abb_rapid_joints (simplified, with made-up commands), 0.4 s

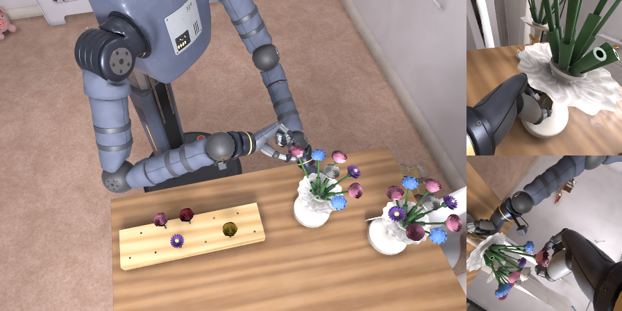R joints 10 30 -25 123 51 -44 -101, 520 -66 306, 94 21 -28, -25 96 -13, 19, tips 15 22 124, 15 68 125, 7 45 63, -10 43 56, -22 42 51. L joints 32 4 -55 51 -10 -15 108, 632 -56 42, 23 -73 -64, -95 -31 0, 9, tips 14 -28 124, 16 -60 125, 7 -46 62, -10 -43 56, -22 -42 51. Torso joints 784. Base. Camera 641 -549 1095, -28 42 -86, 84 55 -1
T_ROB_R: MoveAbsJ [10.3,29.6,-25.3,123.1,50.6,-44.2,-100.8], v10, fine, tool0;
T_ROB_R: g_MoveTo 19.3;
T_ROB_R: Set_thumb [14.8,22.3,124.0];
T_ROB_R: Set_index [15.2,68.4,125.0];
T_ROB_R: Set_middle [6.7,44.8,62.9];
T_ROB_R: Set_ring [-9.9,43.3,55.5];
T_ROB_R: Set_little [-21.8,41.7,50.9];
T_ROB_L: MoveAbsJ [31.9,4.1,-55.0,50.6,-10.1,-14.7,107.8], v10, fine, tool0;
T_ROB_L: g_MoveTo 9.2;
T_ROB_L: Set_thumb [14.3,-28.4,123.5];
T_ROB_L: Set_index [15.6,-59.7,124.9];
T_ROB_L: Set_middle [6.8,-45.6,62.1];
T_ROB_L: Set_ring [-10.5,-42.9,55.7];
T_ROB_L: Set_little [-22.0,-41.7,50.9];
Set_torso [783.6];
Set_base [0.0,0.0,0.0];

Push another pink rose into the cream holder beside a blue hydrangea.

T_ROB_R: MoveAbsJ [10.4,29.2,-26.4,120.7,50.7,-42.1,-102.9], v40, fine, tool0;
T_ROB_R: g_MoveTo 4.5;
T_ROB_R: Set_thumb [15.1,30.5,122.5];
T_ROB_R: Set_index [16.0,60.9,123.3];
T_ROB_R: Set_middle [6.7,44.6,63.3];
T_ROB_R: Set_ring [-10.1,43.6,55.3];
T_ROB_R: Set_little [-21.3,41.2,51.7];
T_ROB_L: MoveAbsJ [32.0,4.4,-55.3,51.0,-9.6,-15.0,107.8], v10, fine, tool0;
T_ROB_L: g_MoveTo 0.0;
T_ROB_L: Set_thumb [19.2,-48.2,116.9];
T_ROB_L: Set_index [18.7,-40.9,117.9];
T_ROB_L: Set_middle [6.8,-45.7,62.1];
T_ROB_L: Set_ring [-10.7,-43.1,55.3];
T_ROB_L: Set_little [-21.2,-40.8,51.8];
Set_base [0.2,0.0,0.0];
